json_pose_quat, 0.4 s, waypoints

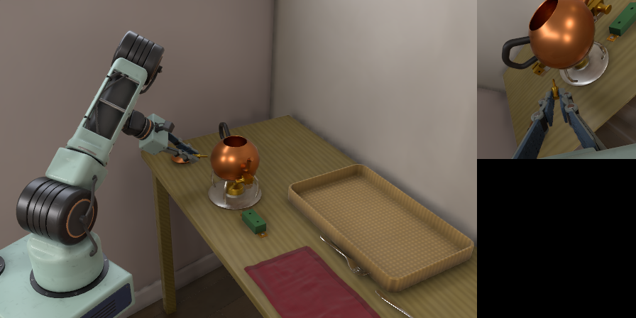R 629 232 117, 69 -29 -66, -67 -61 -43, 13. Base. Camera -384 -739 935, 68 53 -51, 62 -79 1
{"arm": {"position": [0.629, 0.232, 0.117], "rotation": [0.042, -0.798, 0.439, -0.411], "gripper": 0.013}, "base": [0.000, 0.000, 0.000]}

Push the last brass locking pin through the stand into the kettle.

{"arm": {"position": [0.664, 0.220, 0.117], "rotation": [-0.028, -0.862, 0.274, -0.425], "gripper": 0.000}}
